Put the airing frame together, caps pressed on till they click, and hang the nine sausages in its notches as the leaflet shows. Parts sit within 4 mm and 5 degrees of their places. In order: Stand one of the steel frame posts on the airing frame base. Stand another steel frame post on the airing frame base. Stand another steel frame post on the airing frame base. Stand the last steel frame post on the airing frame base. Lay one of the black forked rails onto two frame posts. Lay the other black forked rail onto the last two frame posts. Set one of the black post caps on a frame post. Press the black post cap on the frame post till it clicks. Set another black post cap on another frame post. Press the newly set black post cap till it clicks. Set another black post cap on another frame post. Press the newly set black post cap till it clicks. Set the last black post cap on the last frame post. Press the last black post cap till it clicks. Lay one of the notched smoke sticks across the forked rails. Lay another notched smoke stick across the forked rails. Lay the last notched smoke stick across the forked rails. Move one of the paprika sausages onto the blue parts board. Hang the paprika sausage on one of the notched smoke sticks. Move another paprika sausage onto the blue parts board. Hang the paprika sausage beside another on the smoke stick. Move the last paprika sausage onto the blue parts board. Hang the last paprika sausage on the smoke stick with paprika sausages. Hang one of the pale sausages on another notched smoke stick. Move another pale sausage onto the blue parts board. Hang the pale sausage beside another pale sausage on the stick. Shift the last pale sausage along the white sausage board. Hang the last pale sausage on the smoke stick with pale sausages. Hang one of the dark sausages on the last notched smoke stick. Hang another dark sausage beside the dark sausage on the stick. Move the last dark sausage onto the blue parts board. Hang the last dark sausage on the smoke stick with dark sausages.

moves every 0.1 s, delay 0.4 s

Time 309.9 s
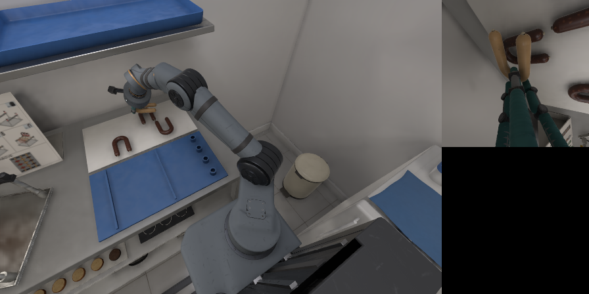C553 R389642414457579543556561444026e468571350

R467501456501516499500
R467501455501516500500
R469503456501517500500
R469505456501516499500
R471507459501514499500
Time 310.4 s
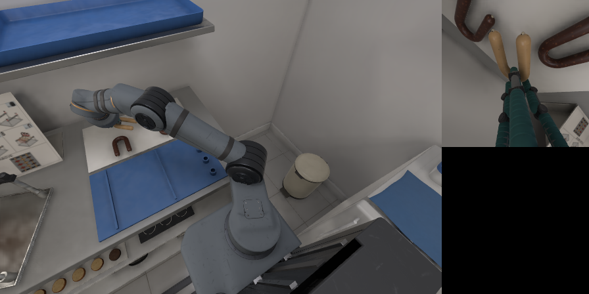C553 R371642389472579554536561430026e446576333

R476508467501512500500
R485507479501508500500
R495504491
hold
R501499501
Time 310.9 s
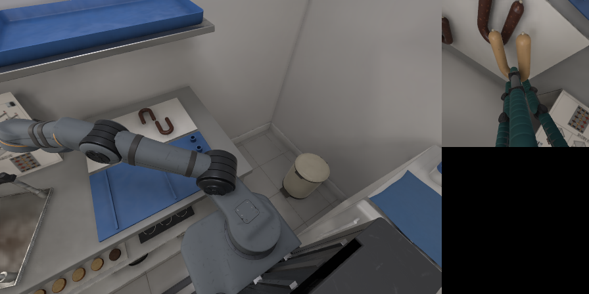C553 R355644366489579560515561422026e420587314

hold
R499500499
R500501500
R501504501
R500507500
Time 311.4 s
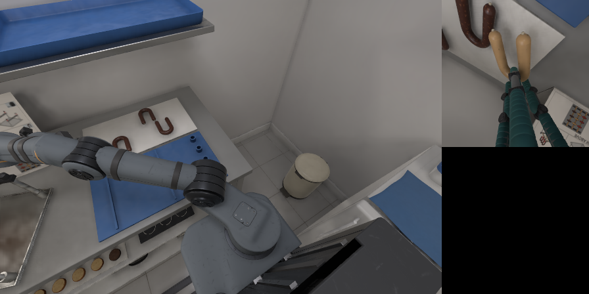C553 R352645362492579561511562422026e417589311

R500511499
R500513499
R500512500
R500508500
R500504500
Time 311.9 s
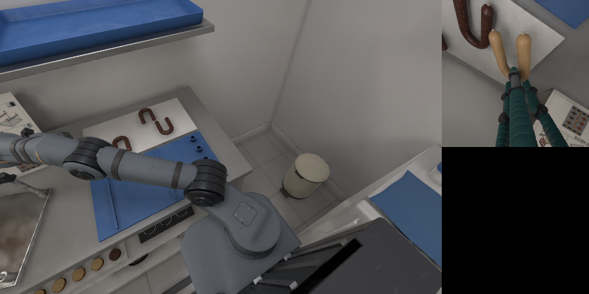C553 R352647363492579561511562422026e417590311

hold
hold
R500500500500500500511
hold
hold
